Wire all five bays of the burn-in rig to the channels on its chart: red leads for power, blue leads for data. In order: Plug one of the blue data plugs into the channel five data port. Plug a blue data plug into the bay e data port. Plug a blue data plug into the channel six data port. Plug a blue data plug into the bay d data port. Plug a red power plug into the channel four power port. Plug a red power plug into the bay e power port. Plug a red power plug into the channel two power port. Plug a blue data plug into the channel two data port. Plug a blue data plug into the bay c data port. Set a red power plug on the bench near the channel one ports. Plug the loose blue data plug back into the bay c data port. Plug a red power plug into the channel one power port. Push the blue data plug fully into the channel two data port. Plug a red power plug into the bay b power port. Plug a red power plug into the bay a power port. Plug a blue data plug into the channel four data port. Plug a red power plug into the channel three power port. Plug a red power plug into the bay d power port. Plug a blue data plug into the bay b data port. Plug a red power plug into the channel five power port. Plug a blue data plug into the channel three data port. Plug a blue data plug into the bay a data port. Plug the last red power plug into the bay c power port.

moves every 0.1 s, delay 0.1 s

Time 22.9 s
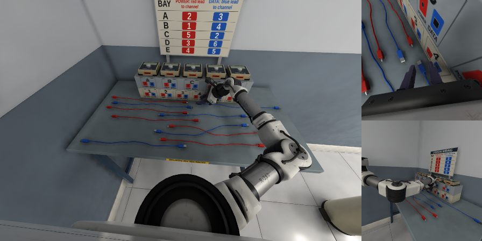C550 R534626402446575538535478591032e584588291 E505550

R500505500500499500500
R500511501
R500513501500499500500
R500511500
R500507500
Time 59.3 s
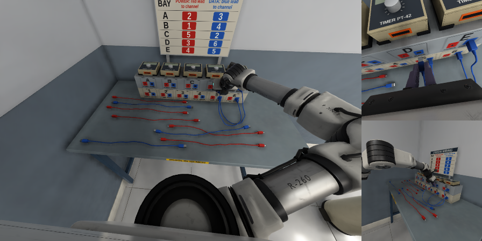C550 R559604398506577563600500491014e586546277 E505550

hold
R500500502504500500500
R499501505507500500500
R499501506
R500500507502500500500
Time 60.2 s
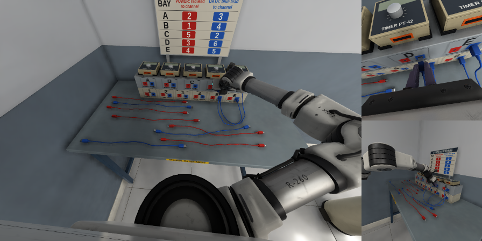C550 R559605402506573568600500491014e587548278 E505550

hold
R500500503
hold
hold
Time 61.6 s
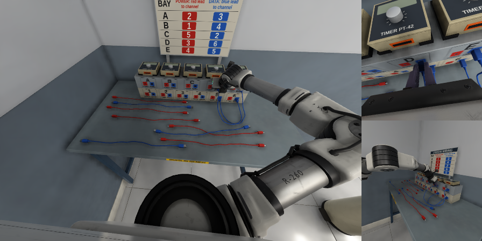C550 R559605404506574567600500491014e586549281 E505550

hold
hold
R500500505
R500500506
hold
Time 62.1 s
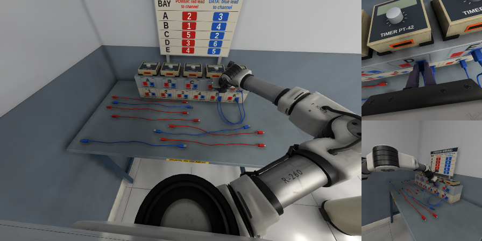C550 R559605405506574567600500491014e586549282 E505550

hold
R500500502
R499500499
R499500498
hold
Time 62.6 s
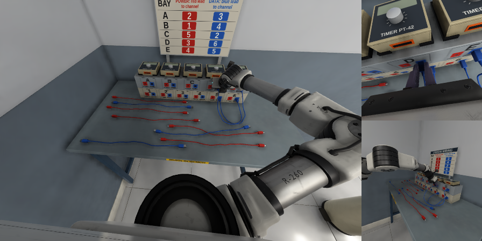C550 R559605405506573568600500491014e586549281 E505550

hold
R500499500500500500500
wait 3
R500500499500500500515
R500500499500500500514
hold
hold
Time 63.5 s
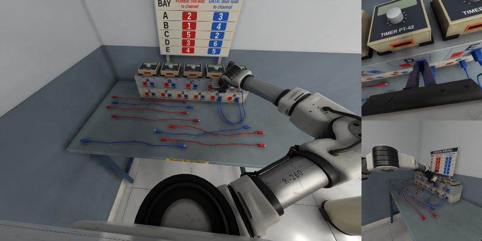C550 R559605405506573568600500491019e586549281 E505550

hold
hold
R498497499500499500500
R493491496500498500500
R484486492500496500500
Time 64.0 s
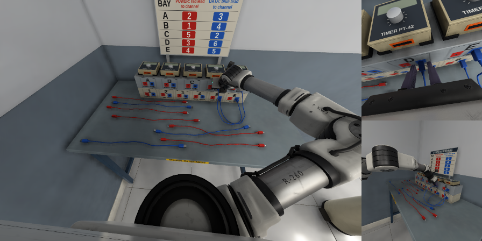C550 R559604404506573568600500491028e586549280 E505550

R472485488500493499500
R459487487500490499503
R452491487500489499500e501505502
R448495489499488500500e501511508
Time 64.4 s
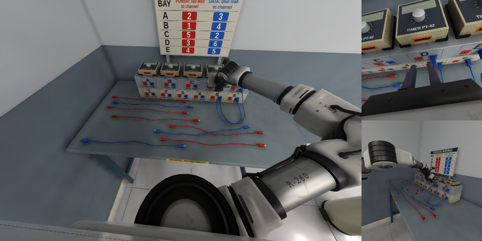C550 R548599400500573569600499501028e586545279 E505550

R446498490499488500500e498507512
R445499492500487499503e494500516
R444500494500487499500
R445501496499487499500
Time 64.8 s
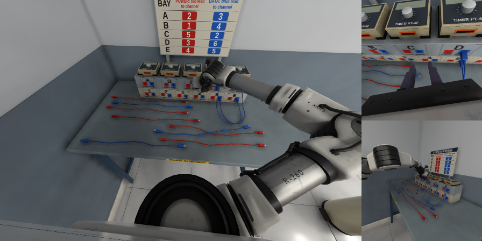C550 R526597396489573567598498518031e585548283 E505550

R445503497499488499500
R445504499500488499500
R445505500500487500500
R445506502500487500500
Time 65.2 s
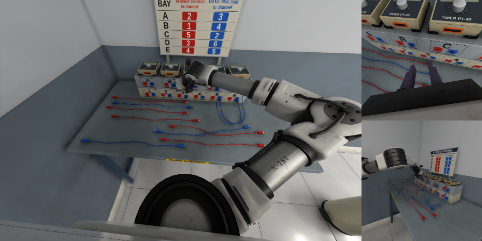C550 R503598395479574564594496535031e579548294 E505550

R446506503500487499500
R446506503500488499500e475502532
R446507504500488499500e474503531
R446507505500488500500e472506531
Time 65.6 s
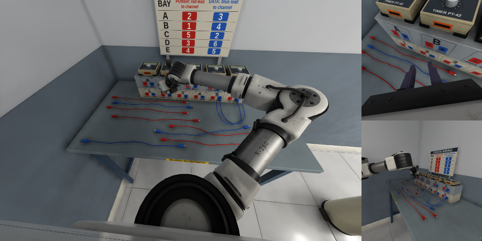C550 R480601396468574559585496552031e571550307 E505550

R446508505500487500500
R447508506500487499500
R447509507500488499500
R447509508500488499500
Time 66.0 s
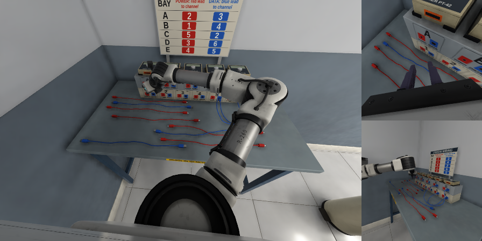C550 R458604398459575552574495567031e558553320 E505550

R447510509501488499500
R448510510501488500500
R449511511500488500500
R450512513500488499500
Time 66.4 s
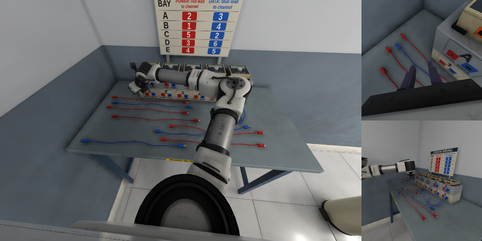C550 R435608402451575544562494579031e542558331 E505550

R450513514501489499500
R451514516501489500500
R452514517501489500500
R453515519501489500500
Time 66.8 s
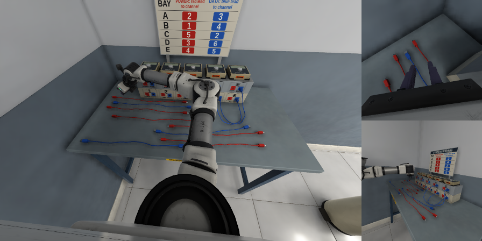C550 R414614408445576535547493588031e523566339 E505550

R453516519501489499500
R457518518501490499500
R464517515501491500500
R475516512501493500500
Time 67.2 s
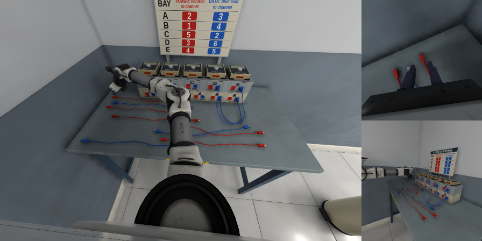C550 R395621415441576526532492594031e498575341 E505550

R486512507501496500500
R494507504501498500500
R499503502
R500502501
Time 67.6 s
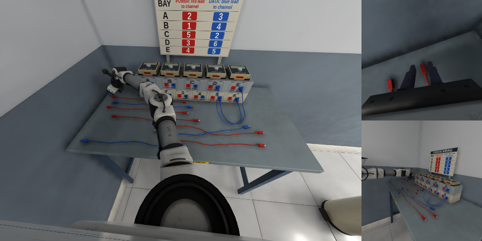C550 R388626418439576522525492596031e484579339 E505550

hold
hold
hold
R501505500500499500500
R502510500500498500500
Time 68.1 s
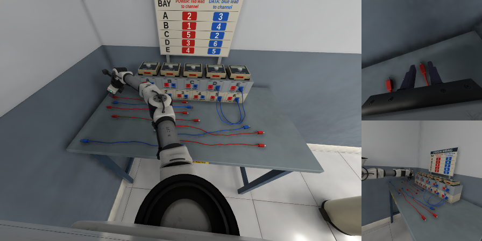C550 R387626419439576523525491596031e484580338 E505550

R502513500
R501510500
R500507500
R500505500
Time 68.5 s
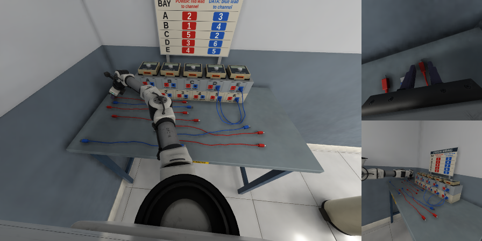C550 R388631419439576521523491597031e484582338 E505550

hold
hold
R500500501500500500469
hold
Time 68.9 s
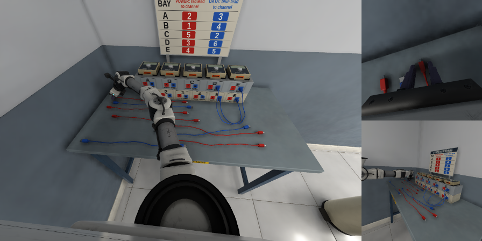C550 R388632419439576521523491597031e483583338 E505550

hold
hold
hold
hold
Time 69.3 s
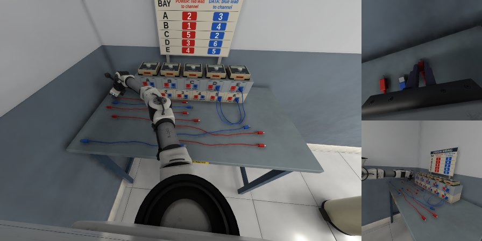C550 R388632419439576521523491597013e483583338 E505550

hold
hold
R503492498500501500500
R508483495500503501500
R521478491500506501500
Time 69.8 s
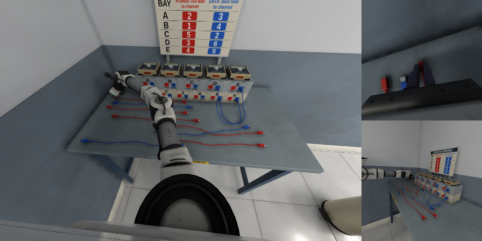C550 R389630418439576522524491597012e484582338 E505550

R532481486499509500500
R543487483499512500500
R548491482499513500500
R551494482498513501500
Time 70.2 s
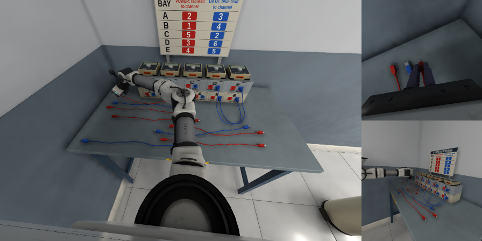C550 R403623412442576531538492592012e506575341 E505550

R551495482498514501500
R552496484498514500500
R552496485499514500500
R553496487499514500500
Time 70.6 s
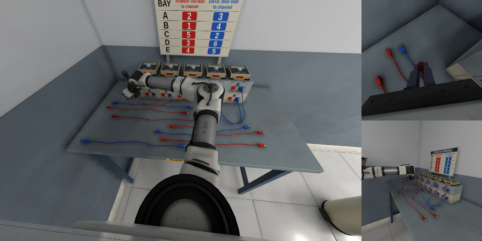C550 R424621405449576540556494583012e529567337 E505550

R553496488499514500500
R554496488499515500500
R553495489499515500500
R554495490499515500500
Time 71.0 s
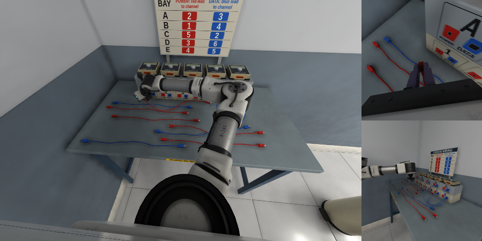C550 R446619400458576550572495569012e547560329 E505550

R554495490499514501500
R554496490499515501500e533490472
R554495491499515501500e530489471
R554495492499515500500e527489471
